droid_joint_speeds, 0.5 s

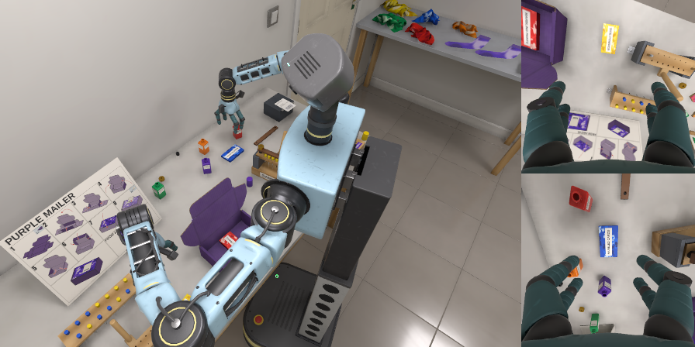R joints 92 62 -110 89 92 -72 -138, 495 -356 184, -1 0 -100, -97 26 1, 76, tips 19 -46 131, 19 46 131, -19 46 131, -19 -47 131. L joints 92 84 -101 124 85 -83 -50, 377 333 240, 0 0 -100, 0 100 0, 112, tips 19 66 131, 19 -66 131, -19 -66 131, -19 66 131. Torso joints 816. Base. Camera -47 611 1117, 25 -61 -75, -92 -40 2

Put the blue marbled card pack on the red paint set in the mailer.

[-0.50, -0.35, -0.11, -0.52, -0.01, 0.55, -0.11, 0.31, 0.000, 0.000, 0.000, 0.000, 0.000, 0.000, 0.000, 0.000, 0.000, 0.000, 0.000, 0.000, 0.00, 0.00, 0.00, 0.00, 0.00, 0.00, 0.00, 0.00, 0.000, 0.000, 0.000, 0.000, 0.000, 0.000, 0.000, 0.000, 0.000, 0.000, 0.000, 0.000, 0.000, 0.000, 0.000, 0.000]
